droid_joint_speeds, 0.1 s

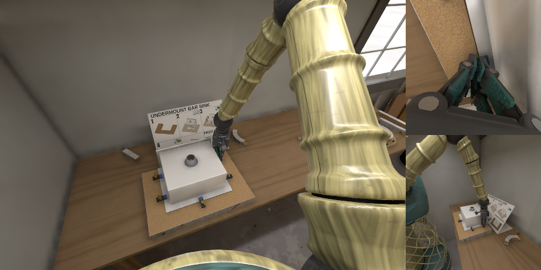R joints 129 16 2 109 -33 -22 50, 690 -313 921, 1 0 -100, 51 86 1, 3. Torso joints 752. Base. Head -19 41. Camera 130 -28 1609, 71 -24 -66, -32 -95 0

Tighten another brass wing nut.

[0.01, -0.24, -0.19, 0.01, 0.75, 0.09, 1.66, 1.00, -0.007, 0.000, 0.000, 0.00, 0.00, 0.00]
